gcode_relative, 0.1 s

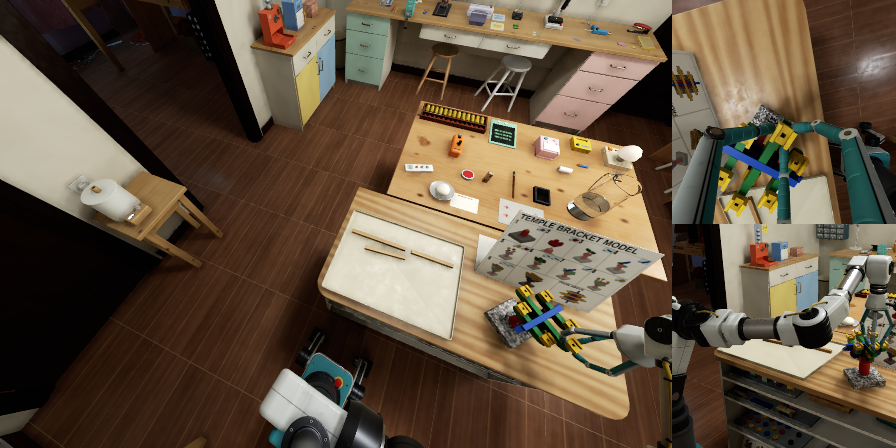R 563 -567 191, 0 0 -100, -81 58 0, 31, tips 0 -21 199, 19 11 199, -20 11 199. Base. Camera 219 22 933, 41 25 -88, 50 -87 -1

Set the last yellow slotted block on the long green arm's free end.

G91 G1 X-0.1 Y-0.1 Z-1.3 A0.0 B0.0 C0.0 S16.2
